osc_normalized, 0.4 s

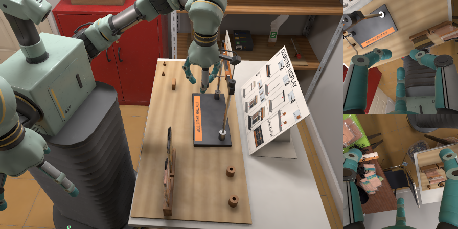R 285 -343 1218, 0 0 -100, 50 87 0, 142, tips 0 -82 147, 71 41 147, -71 41 147. L 529 99 1201, -1 5 -100, 35 -93 -5, 39, tips 0 28 147, 24 -14 146, -24 -14 147. Base. Camera 656 -520 1730, -24 64 -73, 94 33 -2

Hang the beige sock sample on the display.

[0.000, 0.000, 0.000, 0.000, 0.000, 0.000, -1.00, 0.000, 0.000, 0.000, 0.000, 0.000, 0.000, 0.000, 0.000, 0.000, -0.076, -0.382, -0.171, 0.042, 0.000, -0.680, 0.44, 0.000, 0.000, 0.000, 0.000, 0.000, 0.000, 0.000, 0.000, 0.000, 0.000, 0.000, 0.000]
